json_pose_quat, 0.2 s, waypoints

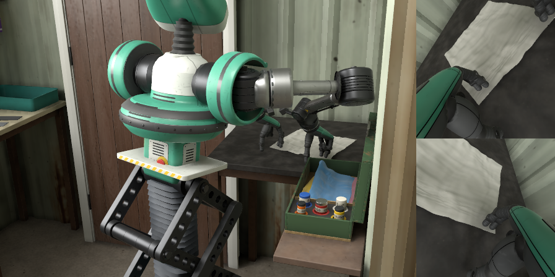R 508 -189 804, -4 1 -100, 98 -18 -4, 78, tips 15 -1 124, 24 90 125, 6 94 125, -10 40 66, -21 39 59. L 507 2 802, -4 1 -100, -97 25 5, 74, tips 15 -4 124, 23 -92 127, 6 -94 125, -10 -40 66, -21 -39 59. Base. Camera -979 -988 1487, 71 62 -34, 65 -76 -3
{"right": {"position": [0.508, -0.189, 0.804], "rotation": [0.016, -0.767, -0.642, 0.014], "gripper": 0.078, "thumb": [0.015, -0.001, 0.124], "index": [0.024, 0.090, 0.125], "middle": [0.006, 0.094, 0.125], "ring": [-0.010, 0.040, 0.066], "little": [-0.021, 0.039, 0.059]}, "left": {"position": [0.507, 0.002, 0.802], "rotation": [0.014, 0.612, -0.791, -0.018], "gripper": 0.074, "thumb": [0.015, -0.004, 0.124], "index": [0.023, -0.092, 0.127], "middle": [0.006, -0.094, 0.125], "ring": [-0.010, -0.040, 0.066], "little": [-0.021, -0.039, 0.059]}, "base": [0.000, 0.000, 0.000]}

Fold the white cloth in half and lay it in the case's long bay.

{"right": {"position": [0.530, -0.189, 0.814], "rotation": [0.018, -0.762, -0.647, 0.017], "gripper": 0.063, "thumb": [0.015, 0.008, 0.125], "index": [0.024, 0.085, 0.125], "middle": [0.006, 0.085, 0.125]}, "left": {"position": [0.528, 0.000, 0.813], "rotation": [0.015, 0.616, -0.788, -0.017], "gripper": 0.062, "thumb": [0.015, -0.008, 0.124], "index": [0.023, -0.086, 0.125], "middle": [0.006, -0.085, 0.125]}, "base": [0.000, 0.000, 0.001]}
